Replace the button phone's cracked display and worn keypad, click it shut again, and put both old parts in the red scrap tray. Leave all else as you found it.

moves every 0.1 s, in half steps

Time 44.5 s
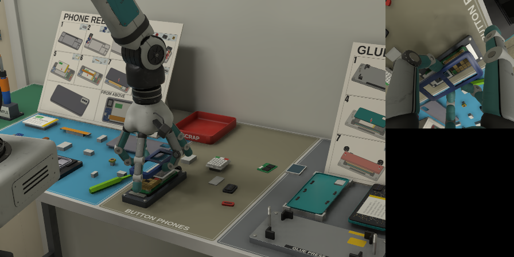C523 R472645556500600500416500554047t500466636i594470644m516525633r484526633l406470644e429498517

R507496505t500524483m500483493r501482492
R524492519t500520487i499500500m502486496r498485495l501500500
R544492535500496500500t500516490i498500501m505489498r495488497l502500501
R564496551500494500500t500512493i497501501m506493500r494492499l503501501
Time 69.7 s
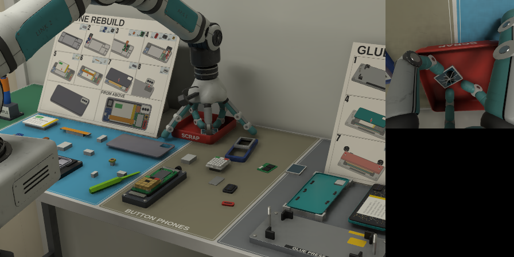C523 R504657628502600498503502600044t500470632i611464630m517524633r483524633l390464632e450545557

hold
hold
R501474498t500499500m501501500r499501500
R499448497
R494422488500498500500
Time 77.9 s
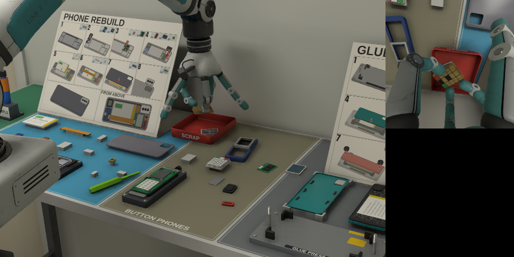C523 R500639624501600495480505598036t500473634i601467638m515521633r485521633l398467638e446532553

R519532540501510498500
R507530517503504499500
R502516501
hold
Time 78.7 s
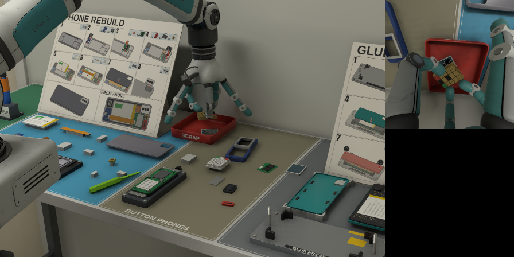C523 R503646630501600496486504599036t500473634i601467638m515521633r485521633l398467638e448541557

R496530495502498501500i501500500r499498499l495499496
R498536496t500504497i501500499
R499530497i501500499m500498499l495498496
R499522497503500499500t500504498i502500499r500498499l495498496
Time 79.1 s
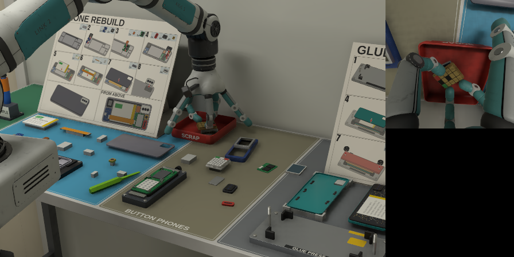C523 R502653629500600496485504599037t500474633i602467638m515521633r485521633l396466637e449544558

R499516497
R499508497
R501504498i503499498
Ri503499497l499500499
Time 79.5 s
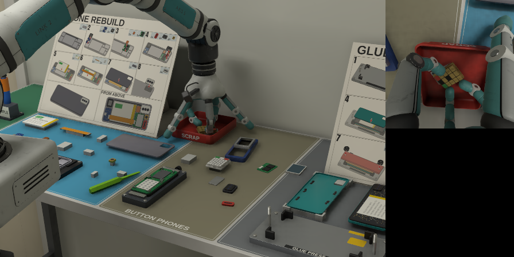C523 R502655629500600497485503599037t500474633i606466636m515521633r485521633l392465634e449545558

hold
hold
Rt500502499i502499498m500499500r500499500
Rt500499500i502499499m500499500r500499500l498499499
Rm500501500r500501500
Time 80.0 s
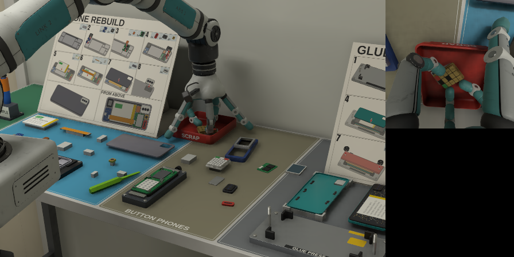C523 R503655629500600497485503599037t500474633i603467637m515521633r485521633l394466636e449545558

Rm501501500r499501500
Rt500499500i502500499m501502500r499502500
R498498499t500496500i504499496m503504500r497504500l496499497
Ri505498495l496499496
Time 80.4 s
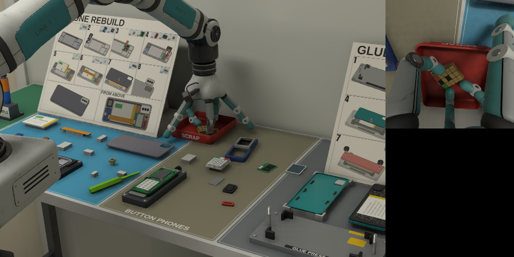C523 R502655629500600497485503599041t500472633i607466635m516523633r483523633l392465633e449545558

Rt500497499i504498496m502502499r498502499l496499496
Ri507497493
R499498497i506498495l496499496
Ri506498495l496499496
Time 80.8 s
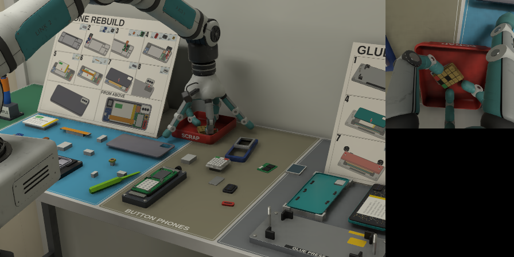C523 R502655629500600497485503599046t500469633i608465634m518525633r482525632l392465633e449545558

Ri503499498l494498494
Ri503499497l496499496
hold
Rl496499496
R498486499l496498496
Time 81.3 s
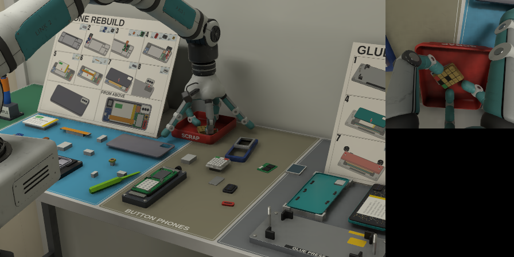C523 R502655629500600497485503599046t500469632i611464631m518525632r482525632l391465633e449545558

R498468499
R505444493500498500500
R512426482500494500500i500500499m499499499r501499499l499500499
R528428463500486500500i502500498m500499500r501499500l497499498
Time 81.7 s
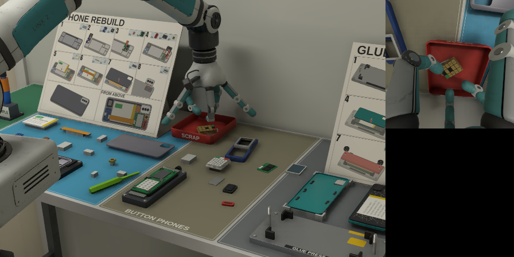C523 R504645628501600497483503598046t500469632i611464631m518525632r482525632l390464632e448538555

R546448440500478500500i502500498m499499500l498499498
R561472425500470500500i502500498l499500499
R567488420502464501500t500501500i501500499l502501502
R567498417502462501500i500499499l503501503
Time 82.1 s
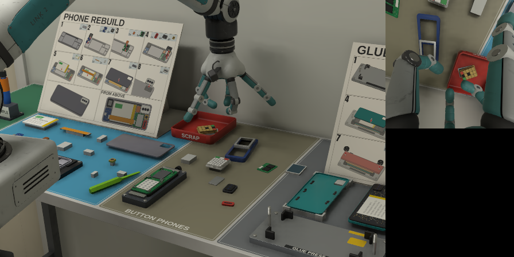C523 R516638614501600498462502593045t500469632i608465634m517524632r482524632l389464631e452532547

R567498417500460500500t500499500i505498495l498499498
R564498418500458500500t500499500i504498496m500499500r500499500l499500499
R566498419500458500500i504499497l500500499
R567500417500458500500t500501500m501501500r500501500l497499497
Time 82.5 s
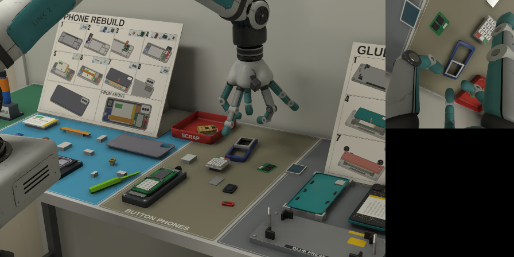C523 R528638599501600499439501579044t500469632i608465634m517524632r482524632l390464632e459530539

R567500417502460501500i504499496l496499496
R566502419502462501500i504499496l498499498
R563510422500466500500i503499497l496499496
R551530433500472500500
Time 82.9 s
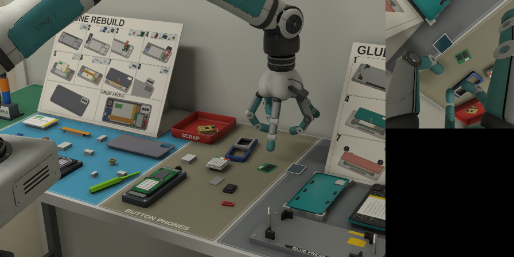C523 R545639579500600500417500556045t500470632i612464630m518525632r483525632l391465633e466533531

R537552453500482500500l496499496
R521558473501490498500
R507546490l498499497
R498528496
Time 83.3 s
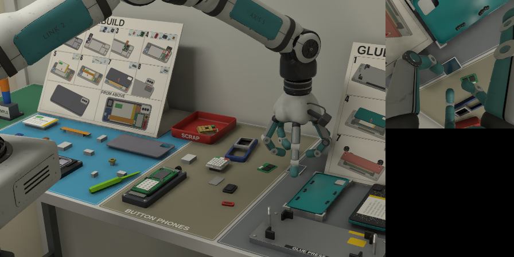C523 R551650573500600501412499548045t500470632i613463629m518525632r483525632l390465632e471540529

Rl498499498
Rl498499498
hold
Rl496499496
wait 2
R497496501
hold
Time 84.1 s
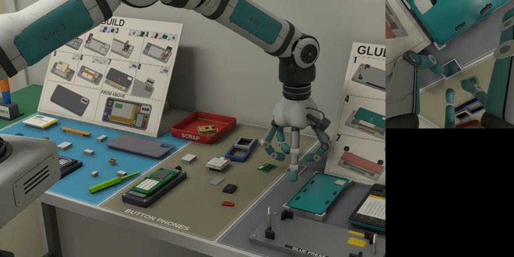C523 R550652573500600501412500548045t500470632i613463629m518525632r483525632l391465633e471540530

hold
hold
R497510498
R497522498497502501500
R497526498
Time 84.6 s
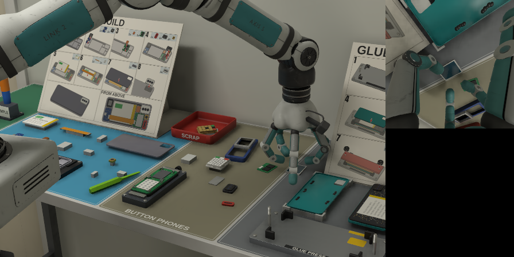C523 R550654572500600500413500548045t500470632i613463629m518525632r483525632l391465633e472542530

R498520499500500500500
R498512499
R498508499
hold
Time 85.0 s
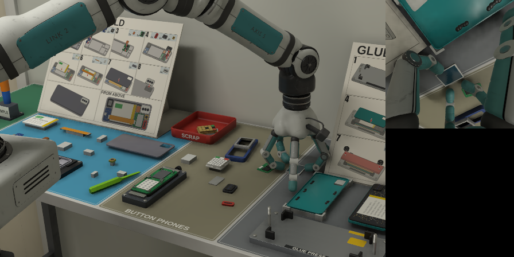C523 R550658572500600500413500548045t500470632i613463629m518525632r483525632l391465633e473544530

hold
Rm499499500r500499500
Rt500503500m497496500r502496500
Rt500507500m495493500r504493500
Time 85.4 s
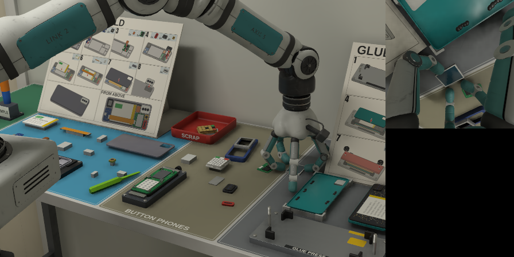C523 R550658573500600500413500548041t500471632i613463629m517523632r483523632l391465633e473544531

Rt500509500m494492500r506491500
Rt500510500m494492500r506491500
Rt500501499m500499499r500499499
Rt500503497i497501503m500497497r500498497l498499498
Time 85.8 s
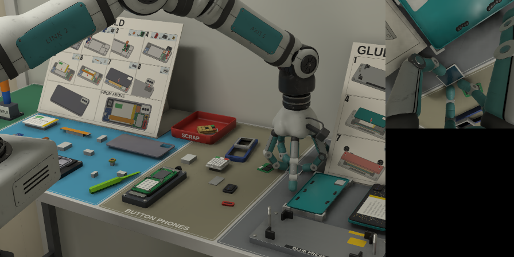C523 R550658573500600500413500548033t500475634i613463629m513520634r487520634l391465633e473544530

Ri494502505l501500501
Ri494502505m501497498r499497498l502501502
Rt500503498i494502505l503501502
Ri494502505l503501502
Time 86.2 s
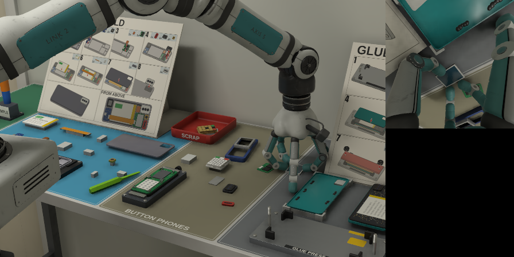C523 R550658573500600500413500548034t500474633i606466635m513520633r486520633l394466635e473544531

Ri494502505
Ri494502504l505501503
Ri496501502m501497499l506502504
R498496499
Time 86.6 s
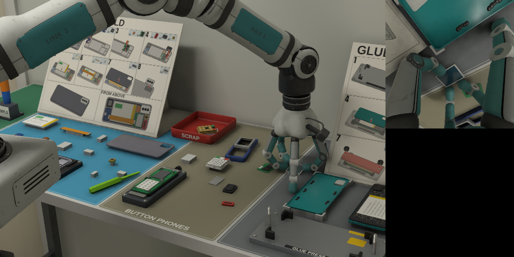C523 R550658573500600500413500548034t500474633i602467638m514520633r486520633l397466637e473544531

R498494499i495501503l506502504
R497488498
R497482498
R498480499
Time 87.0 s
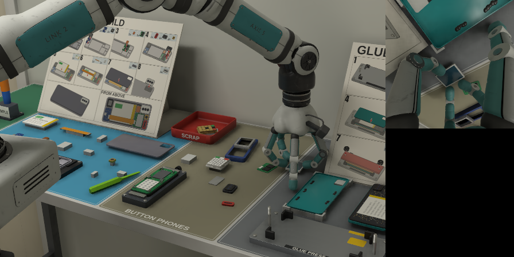C523 R550655572500600500413500548034t500474633i598468640m514520633r486520633l402468640e472543530

R498482499
R497488501
hold
R498496499
Rm501497499r498498499
